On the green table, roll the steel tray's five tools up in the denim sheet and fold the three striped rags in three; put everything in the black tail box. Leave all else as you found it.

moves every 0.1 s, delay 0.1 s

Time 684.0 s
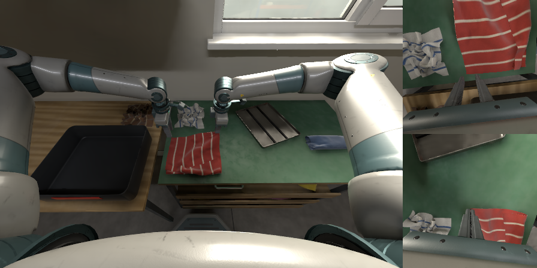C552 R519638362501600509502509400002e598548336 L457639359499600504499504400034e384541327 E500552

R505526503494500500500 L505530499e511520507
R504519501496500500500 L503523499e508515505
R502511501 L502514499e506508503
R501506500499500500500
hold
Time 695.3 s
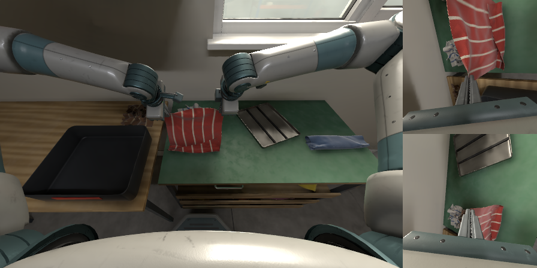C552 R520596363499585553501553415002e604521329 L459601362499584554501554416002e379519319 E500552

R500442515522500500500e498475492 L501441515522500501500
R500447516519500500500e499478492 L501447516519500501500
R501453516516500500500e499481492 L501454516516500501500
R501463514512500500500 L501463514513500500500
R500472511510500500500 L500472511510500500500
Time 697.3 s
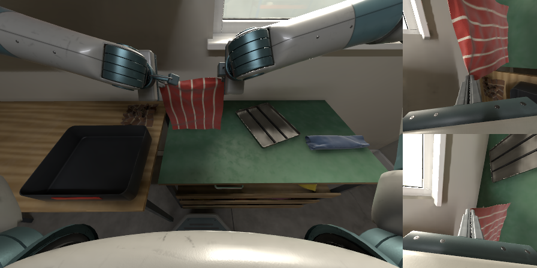C552 R520568372499562579501579438002e604510325 L459574371498561579501579439002e378510315 E500552

hold
hold
hold
hold
hold
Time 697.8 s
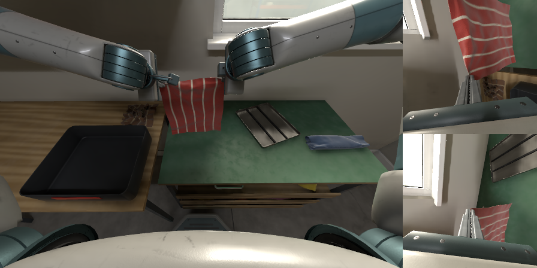C552 R520568372499562579501579438002e604510325 L459574371498561579501579439002e378510315 E500552

hold
hold
hold
hold
hold
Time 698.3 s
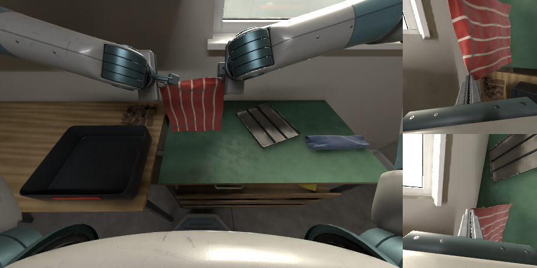C552 R520568372499562579501579438002e604510325 L459574371498561579501579439002e378510315 E500552

hold
hold
hold
hold
hold
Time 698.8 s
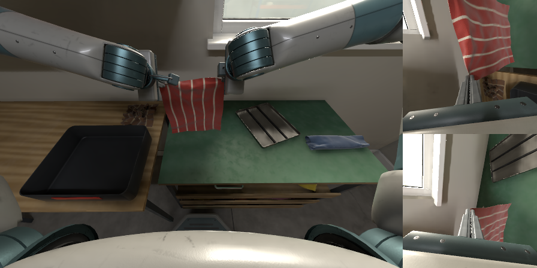C552 R520568372499562579501579438002e604510325 L459574371498561579501579439002e378510315 E500552

hold
hold
hold
hold
hold
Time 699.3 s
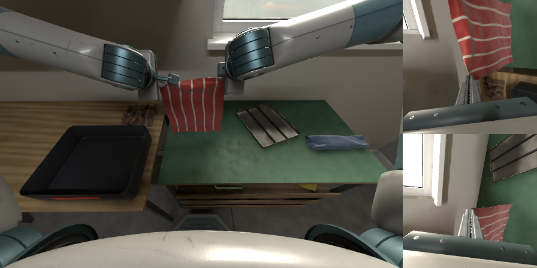C552 R520568372499562579501579438002e604510325 L459574371498561579501579439002e378510315 E500552

hold
hold
hold
hold
hold
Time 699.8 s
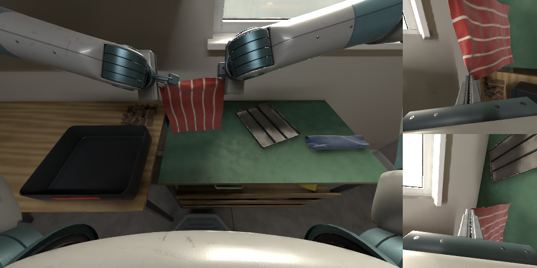C552 R520568372499562579501579438002e604510325 L459574371498561579501579439002e378510315 E500552

hold
hold
hold
hold
hold
